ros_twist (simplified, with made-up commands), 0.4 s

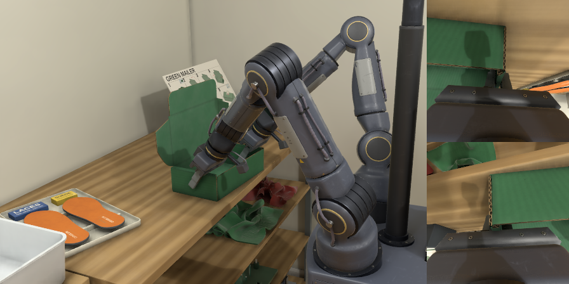R 475 -186 26, 55 -5 -83, 10 100 1, 13. L 503 81 43, 58 -7 -82, 11 99 -1, 9. Base. Camera -160 1219 578, 44 -84 -30, -89 -45 -4

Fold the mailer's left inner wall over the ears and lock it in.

right_twist: {linear: {x: -0.002, y: 0.000, z: 0.001}, angular: {x: 0.00, y: 0.00, z: 0.00}}
right_gripper: {position: 0.013}
left_twist: {linear: {x: 0.002, y: -0.001, z: -0.031}, angular: {x: 0.00, y: 0.00, z: 0.02}}
left_gripper: {position: 0.006}
cmd_vel: {linear: {x: 0.000, y: 0.001}, angular: {z: 0.002}}
